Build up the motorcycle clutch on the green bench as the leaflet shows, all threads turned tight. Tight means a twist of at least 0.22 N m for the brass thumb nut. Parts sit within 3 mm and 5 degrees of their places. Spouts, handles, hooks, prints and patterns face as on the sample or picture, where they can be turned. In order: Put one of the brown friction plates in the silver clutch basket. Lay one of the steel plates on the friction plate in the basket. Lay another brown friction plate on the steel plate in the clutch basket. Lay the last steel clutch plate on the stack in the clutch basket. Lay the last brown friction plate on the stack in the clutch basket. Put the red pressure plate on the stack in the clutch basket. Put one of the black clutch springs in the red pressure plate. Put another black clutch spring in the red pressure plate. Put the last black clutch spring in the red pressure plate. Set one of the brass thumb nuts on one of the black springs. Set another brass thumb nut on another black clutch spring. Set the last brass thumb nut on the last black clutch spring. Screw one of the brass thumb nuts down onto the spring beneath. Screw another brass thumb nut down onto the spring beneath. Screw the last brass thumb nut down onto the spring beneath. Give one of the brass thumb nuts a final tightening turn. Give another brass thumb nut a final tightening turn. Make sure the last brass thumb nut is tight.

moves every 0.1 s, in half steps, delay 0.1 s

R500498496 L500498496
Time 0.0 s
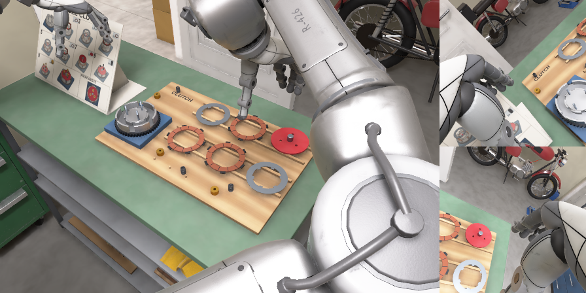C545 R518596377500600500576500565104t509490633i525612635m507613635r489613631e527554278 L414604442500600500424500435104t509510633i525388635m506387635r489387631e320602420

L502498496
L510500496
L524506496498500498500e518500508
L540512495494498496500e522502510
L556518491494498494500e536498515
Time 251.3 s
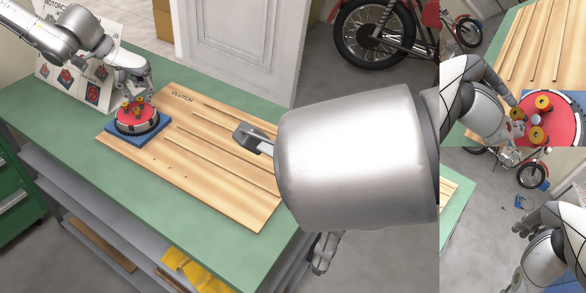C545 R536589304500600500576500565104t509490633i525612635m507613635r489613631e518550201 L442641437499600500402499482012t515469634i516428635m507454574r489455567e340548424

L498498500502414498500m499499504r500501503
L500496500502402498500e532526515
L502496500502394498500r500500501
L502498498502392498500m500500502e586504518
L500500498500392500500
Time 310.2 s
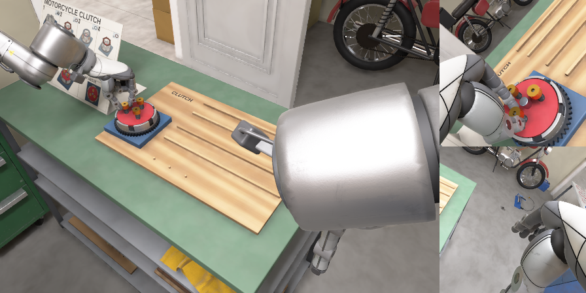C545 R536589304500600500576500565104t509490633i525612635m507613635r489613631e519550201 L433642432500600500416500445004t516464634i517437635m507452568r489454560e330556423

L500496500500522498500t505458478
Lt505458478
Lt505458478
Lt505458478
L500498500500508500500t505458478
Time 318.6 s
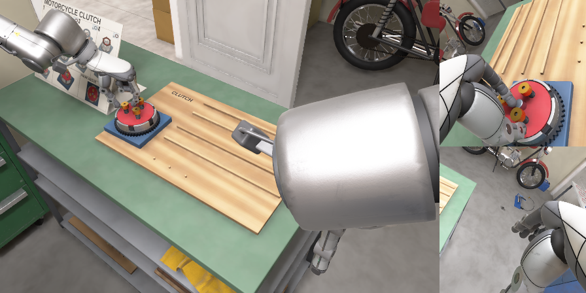C545 R537589304500600500576500565104t509490633i525612635m507613635r489613631e519550201 L433640432500600500401500485016t515472634i516426636m507454573r489456567e329551422

L506468492500460500500i500502500
L514478486500448500500t500499500m500500502
L524490482500444500500m500500502r500500501
L530498479502444500500i500502500m499500502e558506521
L532502479502444500500m499500502r500500501e570504523
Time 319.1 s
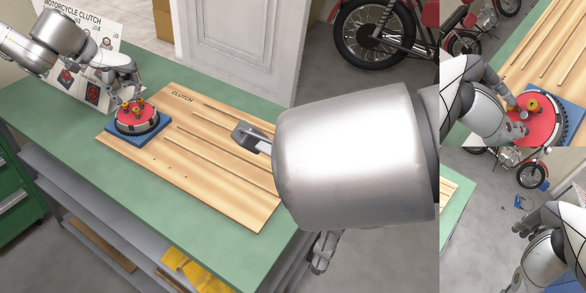C545 R536589304500600500576500565104t509490633i525612635m507613635r489613631e519551201 L438636429500600500418500443014t515470634i516428636m507453577r489456571e334553424

L524510482500446498500m500500502
L512524488500446500500m500500503
L504528494500458500500
L500526498500478500500m500499502
L498516498
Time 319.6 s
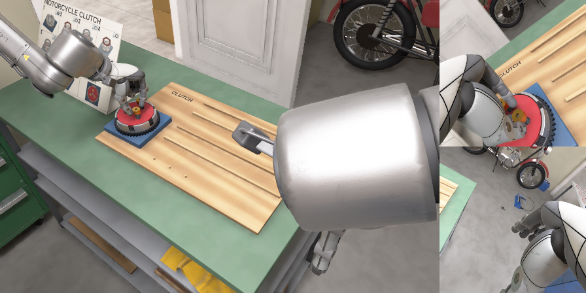C545 R537589304500600500576500565104t509490633i525612635m507613635r489613631e518551201 L442641426500600500447500416013t515470634i516428636m507454580r489456571e347557428

L498506498
hold
hold
L498498500500498500500
L498498500500496500500
L498498500500494500500t500498500i500503500
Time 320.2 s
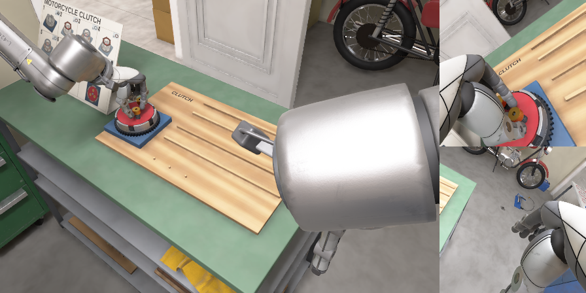C545 R537589304500600500576500565104t509490633i525612635m507613635r489613631e518551201 L442642426500600500448500415014t515470634i516429636m507453580r489456571e348558429

L496500500502494500500t501495500i501506500
L496498500502494500500t501495500
L498498500500498500500t501495500i501506500
L500498500500504500500t500500499i500506500
L500498500500506500500t501491497i501509497m500500499
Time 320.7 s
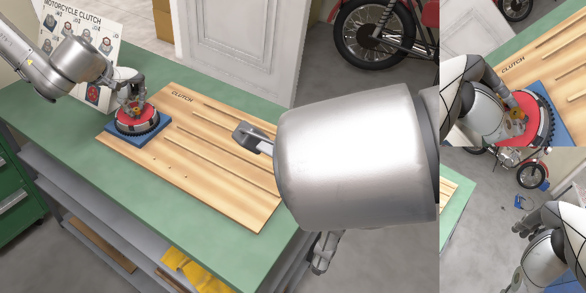C545 R537589304500600500576500565104t509490633i525612635m507613635r489613631e518551201 L442642427500600500451500413007t516467635i517434636m507453580r489456571e349558429

L498500498500508500500t503474490i504524489m500500497r500500497
L498500498500516500500t505459481i508537479m500500496
L498498498500522500500t506456477i509540475r500500497
L498496500500516500500t506457478i509540476m500500497r500500497
Lt506457478m500500497r500500497
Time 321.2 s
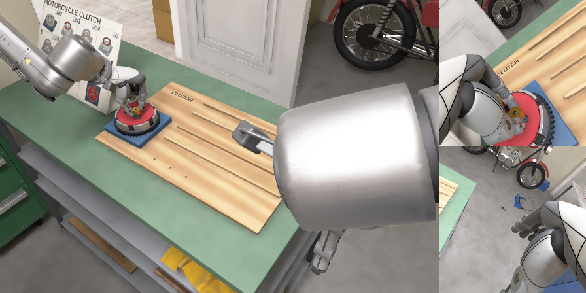C545 R537589304500600500576500565104t509490633i525612635m507613635r489613631e518551201 L442642427500600500440500420004t516464634i517436635m507453577r489456568e346558428

Lt506458478m500500497r500500497
Lt506457478m500500497r500499497
L498498500500504500500t506457478m500500497r500499497
L498498500500520500500t506457478m500500497r500499497
L500498500500536500500t505458478m500500497r500499497e480490494
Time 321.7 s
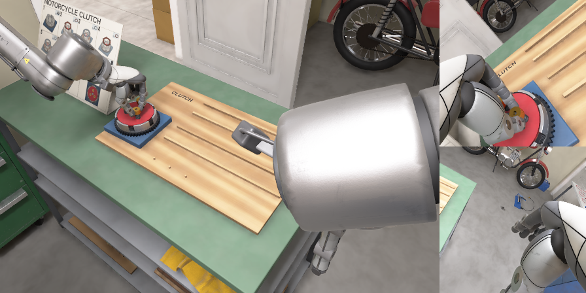C545 R537589304500600500576500565104t509490633i525612635m507613635r489613631e518551201 L442642427500600500436500423004t516464634i517436635m507452572r489455563e344558428

L498498500500528500500t505458478m500500497
Lt505458478m500500497r500499498
Lt505458478m500499498r500499499
Lt505458478
L500498500500504498500t505458478
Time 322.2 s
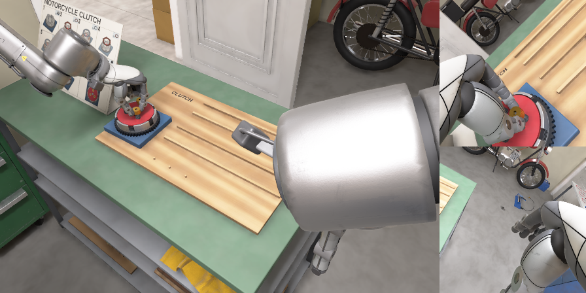C545 R537589304500600500576500565104t509490633i525612635m507613635r489613631e518551201 L442642427500600501426500433004t516464634i517436635m507451568r489454560e342557427

L500498500500520500500t505458478
L500498500500536500500t505458478
L500498500500528500500t505458478
Lt505458478
Lt505458478
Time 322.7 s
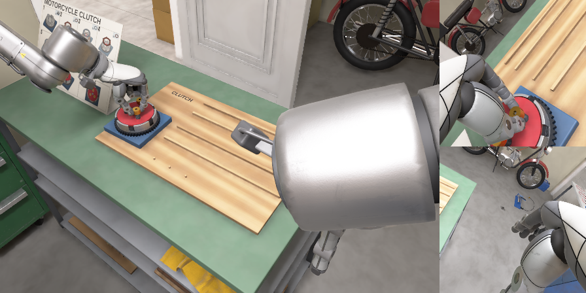C545 R536589304500600500576500565104t509490633i525612635m507613635r489613631e519551201 L442642427500600501415500448004t516464634i517436635m507451568r489454560e339556426

Lt505458478
L498498500498504500500t505458478
L500498500498522500500t505458478
L500498500500536500500t505458478i509541475
L500496498500528498500t505458478
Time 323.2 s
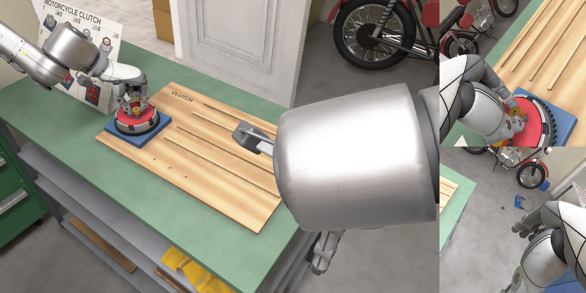C545 R537589304500600500576500565104t509490633i525612635m507613635r489613631e519551201 L442642427499600500408500460004t516464634i517436635m507451568r489454560e337555426

Lt505458478
Lt505458478
Lt505458478
L500498500500504500500t505458478
L500498500500522500500t505458478
L500498498500536500500t505458478
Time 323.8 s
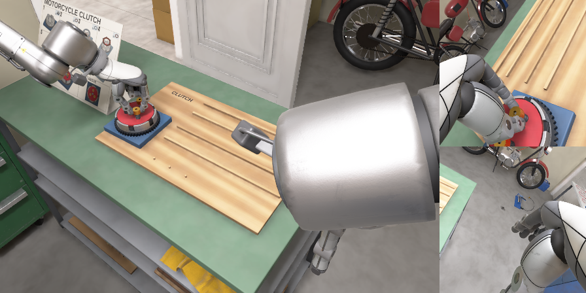C545 R536589304500600500576500565104t509490633i525612635m507613635r489613631e519551201 L442642426500600500406500467004t516464634i517436635m507451568r489454560e337555425

L500498498500528500500t505458478
Lt505458478
Lt504458478
Lt504458478
L500498498500506500500t504458478
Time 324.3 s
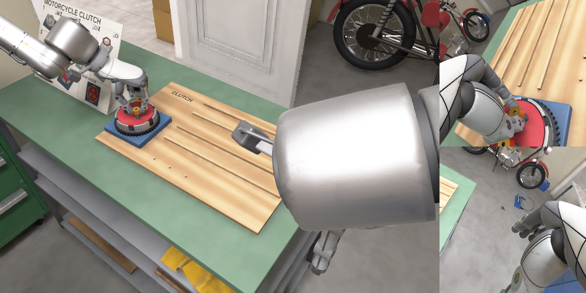C545 R536589304500600500576500565104t509490633i525612635m507613635r489613631e519551201 L442642426500600500402500481004t516464634i517436635m507451568r489454560e337553425

L500498498500522500500t504458478e518476498
L500498498500536500500t504458478
L500498498500528500500t504458478
Lt504458478
Lt504458478
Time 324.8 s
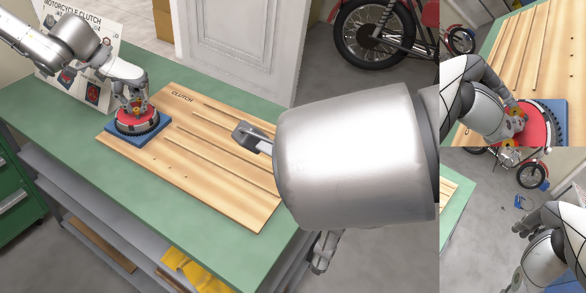C545 R537589304500600500576500565104t509490633i525612635m507613635r489613631e519551201 L442642426500600500400500500004t516464634i517436635m507451568r489454560e340547424

Lt504458478
L500498498502504500500t504458478
L500498498502520502500t504458478e520484500
L500498500500536502500t504458478e530478501
L500498496498528500500t504459478
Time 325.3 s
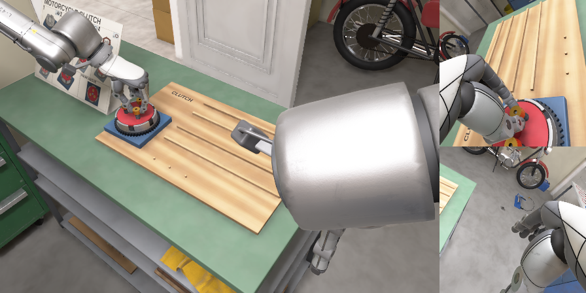C545 R537589304500600500576500565104t509490633i525612635m507613635r489613631e518550201 L442642427500600500401500513004t516463633i517436635m507451568r489454560e343545424

L500496494500514500500t503463482i508538478
Lt504459479i509542475
Lt504459479
Lt503464483i508537480
L500498494500502500500t501484495i503517494
L500498494500504500500t500501500i500499500
